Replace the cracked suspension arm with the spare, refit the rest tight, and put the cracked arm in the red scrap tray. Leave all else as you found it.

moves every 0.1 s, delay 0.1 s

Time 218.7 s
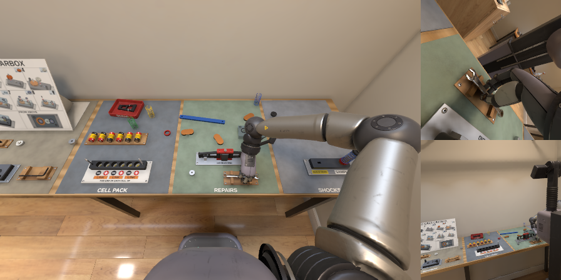C556 R532650310484599500496499400008t513529605i520549605m505548605r492535550e581564294 E500556

R499500499
hold
hold
Rt500503499i500499500m500498499
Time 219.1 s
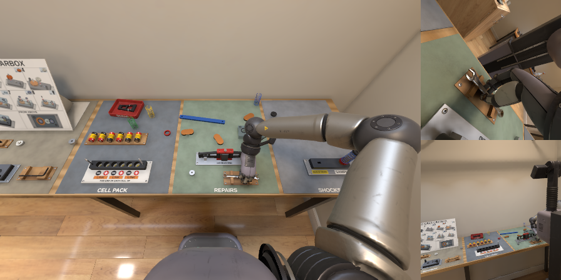C556 R532651309484599500496499400008t513529605i520549605m505548605r492535550e581564294 E500556

Rt500501500i500499500m500499500
Rt500498500i500502500m500502500
Rt500497500i500503500m500503500
Rt500496500i500505500m500504500
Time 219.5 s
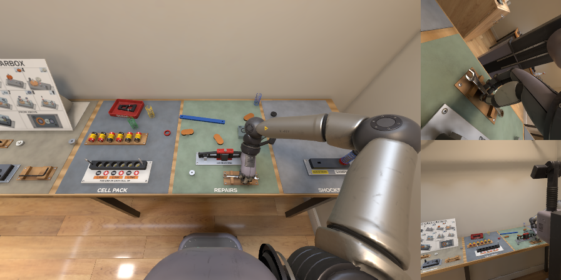C556 R532651309484599500496499400010t513527605i520550605m505549605r492535550e581564294 E500556

Rt500493500i500508500m500508500r500500501
Rt500489499i500511500m500512500r500499503
Rr500499504
Ri500506500r500499504
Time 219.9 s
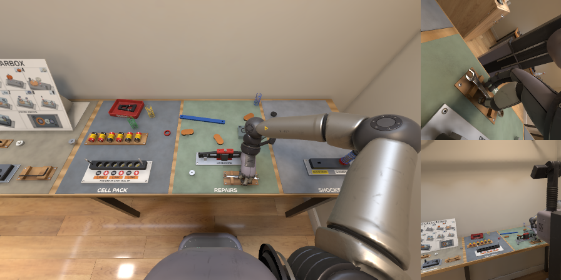C556 R532651309484599500496499400028t512519605i520559605m505559605r492534551e581564294 E500556

Rt500498500
Rr500500502
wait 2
R499498499
R499493499
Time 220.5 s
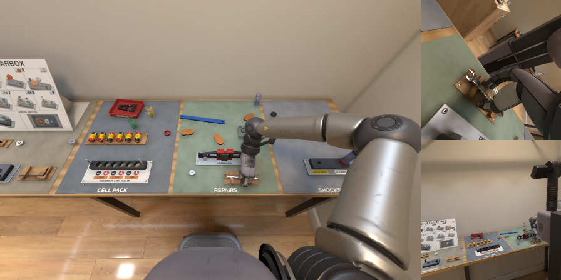C556 R532651309484599500496499400035t512515605i520563605m505563605r492534555e581564294 E500556

R499487499
R499478500
R499469500
R501462499501499500500
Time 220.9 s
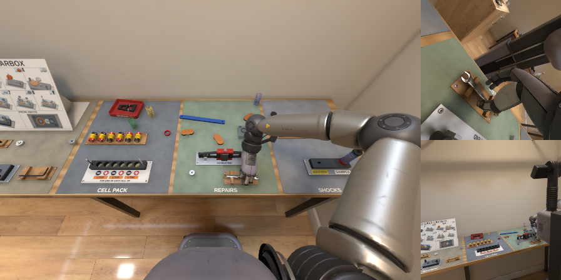C556 R532646310484599500496499400035t512515605i520563605m505563605r492534555e581562293 E500556

R505458498502496499500
R511460496504491498500
R518465494506486497500
R524470493507482496500
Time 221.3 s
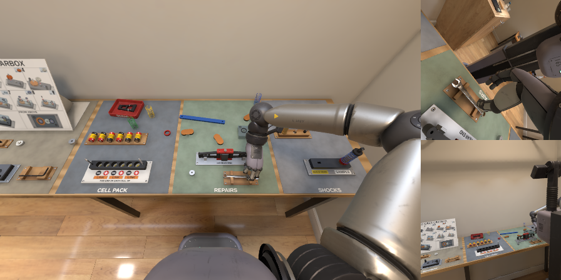C556 R534633309485599502502503400035t512515605i520563605m505563605r492534555e584556288 E500556

R528473492508480496500
R529474492509478496500
R530475491509478496500
R529476492509478495500
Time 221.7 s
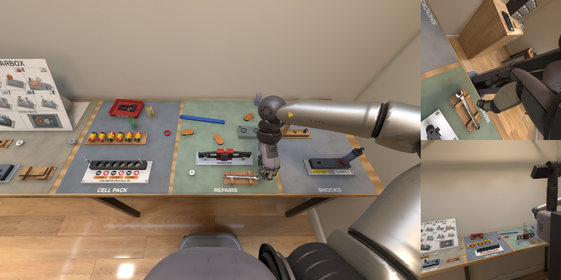C556 R544624307488599509525512404035t512515605i520563605m505563605r492534555e590551281 E500556

R527478493509480495500
R521482494507484496500
R514488496505489497500
R508493497
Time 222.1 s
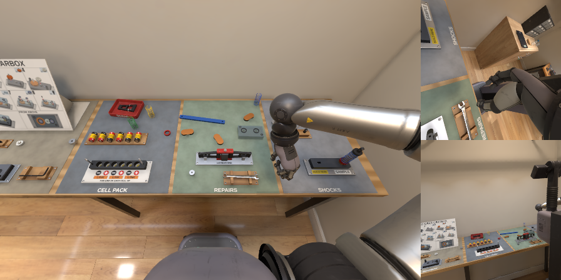C556 R553617305490598516546519413035t512515605i520563605m505563605r492534555e596549272 E500556

R503497499501497499500
hold
hold
hold
